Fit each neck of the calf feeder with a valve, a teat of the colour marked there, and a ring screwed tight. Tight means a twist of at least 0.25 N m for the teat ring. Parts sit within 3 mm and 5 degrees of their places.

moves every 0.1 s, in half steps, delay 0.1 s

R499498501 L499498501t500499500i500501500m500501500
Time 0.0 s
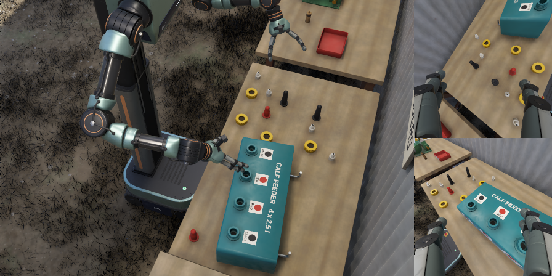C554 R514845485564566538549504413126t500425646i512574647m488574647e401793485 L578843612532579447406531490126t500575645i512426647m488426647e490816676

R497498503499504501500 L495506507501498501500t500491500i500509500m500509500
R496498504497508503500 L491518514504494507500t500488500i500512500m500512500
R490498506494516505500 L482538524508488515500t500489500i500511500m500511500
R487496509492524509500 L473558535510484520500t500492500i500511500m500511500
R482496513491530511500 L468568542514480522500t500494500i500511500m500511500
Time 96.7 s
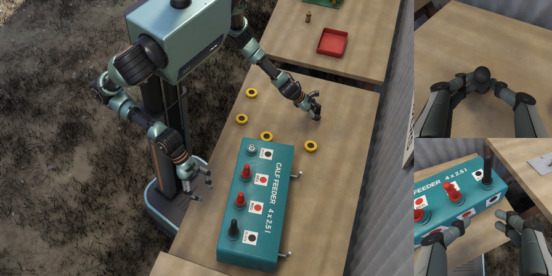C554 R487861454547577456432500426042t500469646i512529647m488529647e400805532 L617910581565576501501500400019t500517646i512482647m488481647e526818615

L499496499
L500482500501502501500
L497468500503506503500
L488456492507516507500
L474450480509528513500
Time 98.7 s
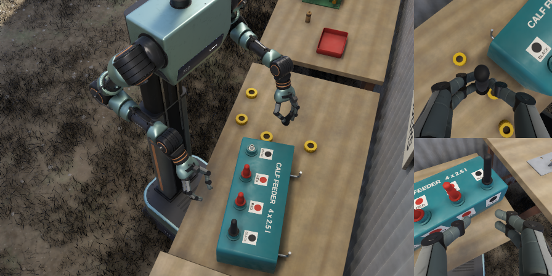C554 R487861454547577456432500426042t500469646i512529647m488529647e400805532 L573871545514592463407499463018t500517645i512483647m488482647e515812628

L432456445493542504500
L435460445490542504500
L443468451490542504500
L453478459489542502500
L459488467486542502500
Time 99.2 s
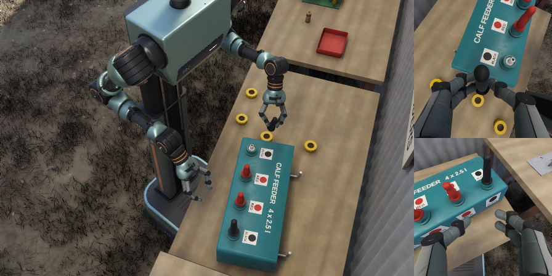C554 R487861454547576456432500426042t500469646i512529647m488529647e400805532 L556861530495588454400495502018t500517645i512483647m488482647e505816616

L457498466484540501500
L453504462483540499500
L449510457483538499500
L446516454484534501500
L453514462486526499500
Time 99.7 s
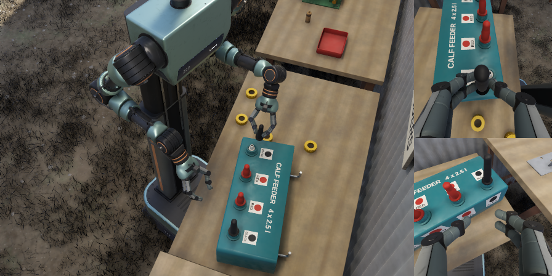C554 R487861454547577456432500426042t500469646i512529647m488529647e400805532 L542862520476581446408499539018t500517645i512483647m488482647e498818605

L466510474489518499500
L485506489
hold
L501498501
hold
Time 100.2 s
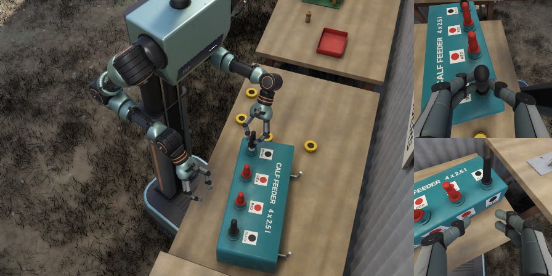C554 R487861454547577457432500426042t500469646i512529647m488529647e400805532 L536864515470578444413502548018t500517645i512483647m488482647e492818597

L499500501
L498504504496500501500
L500510506491500502500
L501520507
L500526506
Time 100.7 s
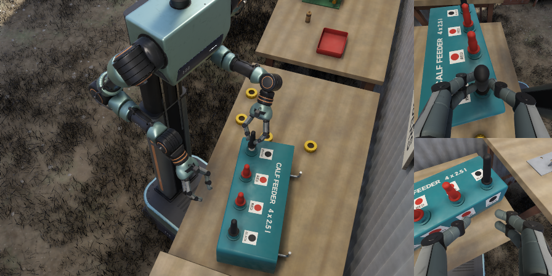C554 R487861454548577457432500426042t500469646i512529647m488529647e400805532 L536866515470575442413502548018t500517645i512483647m488482647e493818600

L500526503
L500524500
L499518501t500495499i500505498
L500508500
L500500500
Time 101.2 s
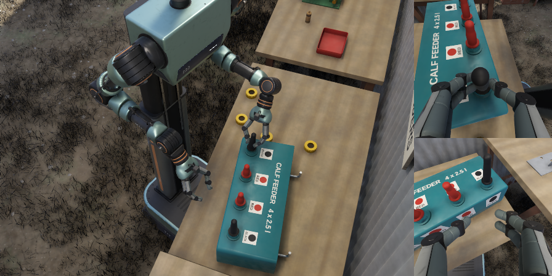C554 R487861454548577457432500426042t500469646i512529647m488529647e400805532 L536871516470575441412503548019t500518646i512482647m488481647e494818601

hold
hold
L500498500499502499500t500495499i500503499m500504499
Lt500498500i500501500m500502500
Lt500501500i500499500m500499500
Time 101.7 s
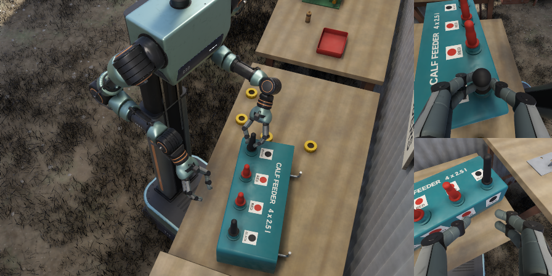C554 R487861454548577457432500426042t500469646i512529647m488529647e400805532 L536871516470575441413503549020t500519646i512482647m488481647e494818601

L500498500t500502500i500498500m500498500
L503490506t500503499i500497499m500497499
L505478512t500504500i500496500m500496500
L508466517t500510499i500490500m500491500
L512458522t500508499i500492500m500493500
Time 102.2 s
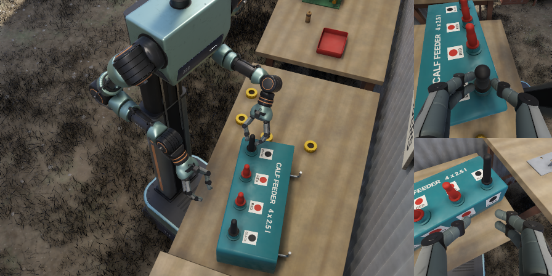C554 R487861454548577457432500426042t500469646i512529647m488529647e400805532 L537868517470575441413503549029t500523646i512478647m488477647e495818603

L510464520
L506474513
L501486507
hold
hold
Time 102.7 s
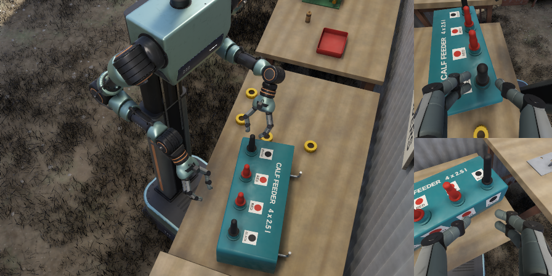C554 R487861454547577456432500426042t500469646i512529647m488529647e400805532 L539861521470575441413503549042t500530645i512471647m488471647e499817610

hold
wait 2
L503498500
L503500500
L501500501
hold
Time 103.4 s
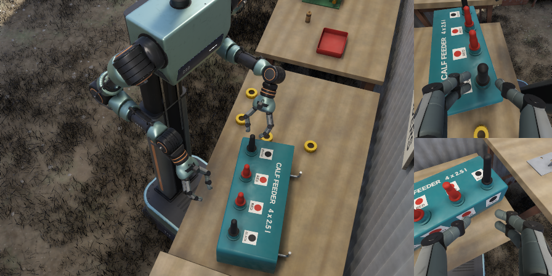C554 R487861454547577457432500426042t500469646i512529647m488529647e400805532 L539861521470575441413503549042t500530645i512471647m488471647e499817610

hold
hold
L511500509504496502500t500508500i500491500m500491500
L523498520510490505500t500517500i500483500m500483500
L539498532517482507500
L553500544522476510500
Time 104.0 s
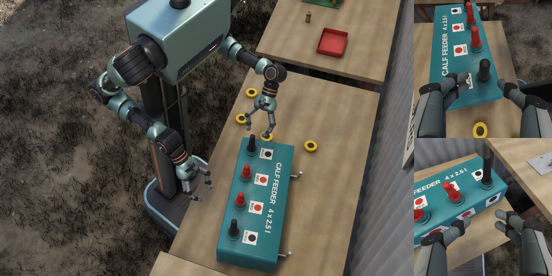C554 R487861454548576457432500426042t500469646i512529647m488529647e400805532 L542861523470577443411500546057t500538646i512463647m488464647e503817613

L563504546526470511500
L564510542528468510500
L565518536528466507500
L564524529528466507500
L561530523525466507500
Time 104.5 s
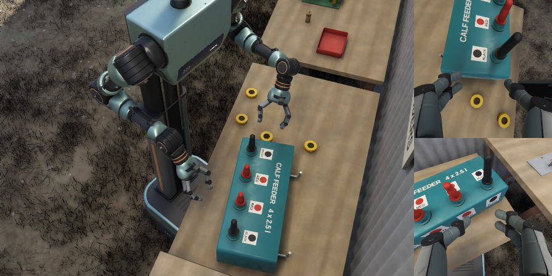C554 R487861454547576456432500426042t500469646i512529647m488529647e400805532 L558864535477587455403484518076t500547645i512454647m488455647e521815622

L561538518525464504500
L560546511525464504500
L559550503524464503500
L560556498524462500500
L560558495524462500500
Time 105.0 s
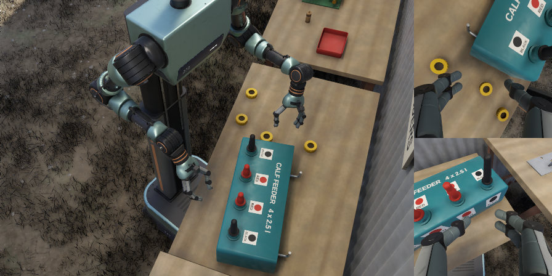C554 R487861454547577456432500426042t500469646i512529647m488529647e400805532 L576876540484594470405478480076t500547645i512454647m488455647e529818613

L560560495523462498500
L560560495523462496500
L560560495522462494500
L557560495519462494500
L553556496519464494500
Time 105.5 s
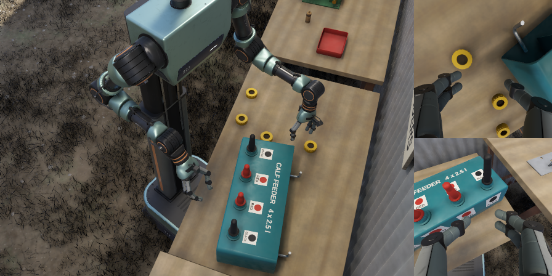C554 R487861454547577457432500426042t500469646i512529647m488529647e400805532 L593893539493599487419487443076t500547645i512454647m488454647e536820595

L550550496517468492500
L537536496513476494500
L520520498507486496500
L508508500
L500502503500498497500
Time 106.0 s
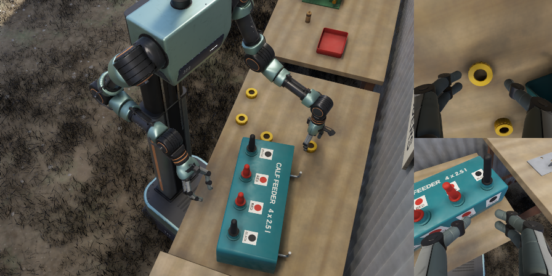C554 R487862454547577457432500426042t500469646i512529647m488529647e400805532 L605905538499600500436499423076t500547645i512454647m488454647e545818581

hold
L499498501
hold
hold
hold
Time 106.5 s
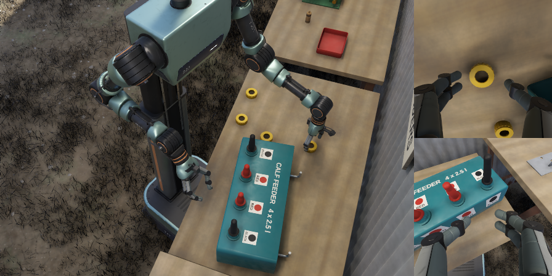C554 R487861454547577457432500426042t500469646i512529647m488529647e400805532 L605906538500600500437500423076t500547645i512454647m488454647e545818581

L497496500
hold
hold
hold
L497508505t500497500i500502500m500502500
